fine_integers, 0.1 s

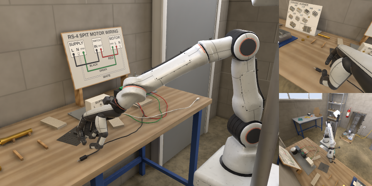R 467 503 888, -4 42 -91, 100 9 -1, 10, tips 24 44 155, 25 89 156, 9 61 105, -14 57 94, -30 55 85. Base. Camera -216 930 1407, 64 -68 -36, -73 -68 -1
46651,50320,88763,-18765,-20580,-4120,981,2411,4404,15498,2476,8891,15640,891,6138,10544,-1379,5690,9371,-3025,5511,8479,0,0,0

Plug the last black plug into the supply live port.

46195,51995,87050,-19534,-19974,-4275,981,2416,4408,15498,2432,8883,15714,870,6163,10494,-1389,5659,9394,-2991,5511,8479,2,-1,-1
